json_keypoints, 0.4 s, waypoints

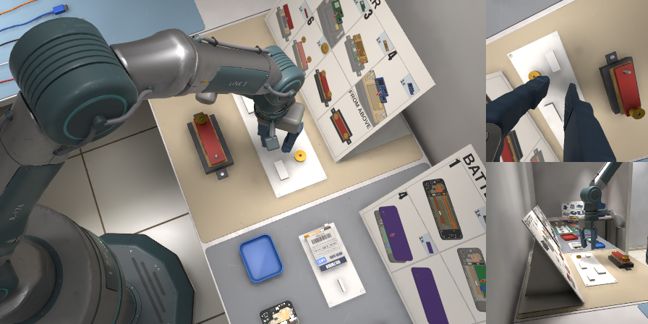R 597 42 74, -4 -4 -100, -69 72 0, 31. Camera 380 -287 1033, 14 30 -94, 88 -47 -2
{"arm": {"points": [602.2, 47.7, 193.9, 615.3, 24.0, 74.2, 579.7, 60.9, 74.0]}}

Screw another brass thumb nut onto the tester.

{"arm": {"points": [637.6, 8.7, 188.6, 653.2, 5.4, 66.9, 602.3, 1.8, 71.2]}}
